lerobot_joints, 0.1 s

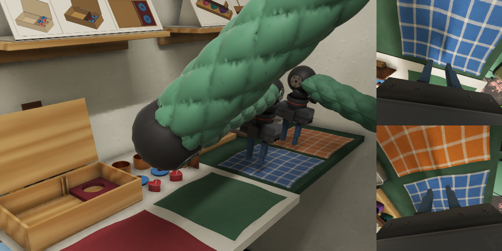R joints 4 5 -10 107 6 -101 90, 655 -182 55, 14 3 -99, -97 -20 -15, 32. L joints 38 29 -73 106 36 -89 -9, 615 23 53, 15 3 -99, -97 -20 -15, 31. Torso joints 916. Camera -91 787 475, 77 -56 -30, -60 -80 -2
{"right_j1.pos": 4.0, "right_j2.pos": 4.7, "right_j3.pos": -9.9, "right_j4.pos": 106.9, "right_j5.pos": 5.5, "right_j6.pos": -101.2, "right_j7.pos": 90.1, "right_grip.pos": 29, "left_j1.pos": 38.0, "left_j2.pos": 29.2, "left_j3.pos": -73.3, "left_j4.pos": 106.1, "left_j5.pos": 35.6, "left_j6.pos": -89.1, "left_j7.pos": -8.8, "left_grip.pos": 29, "t1.pos": 916.0}

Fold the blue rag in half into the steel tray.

{"right_j1.pos": 4.4, "right_j2.pos": 4.8, "right_j3.pos": -10.1, "right_j4.pos": 105.9, "right_j5.pos": 5.6, "right_j6.pos": -101.9, "right_j7.pos": 90.2, "right_grip.pos": 29, "left_j1.pos": 37.9, "left_j2.pos": 29.1, "left_j3.pos": -73.0, "left_j4.pos": 105.3, "left_j5.pos": 36.8, "left_j6.pos": -88.9, "left_j7.pos": -9.4, "left_grip.pos": 29, "t1.pos": 915.8}
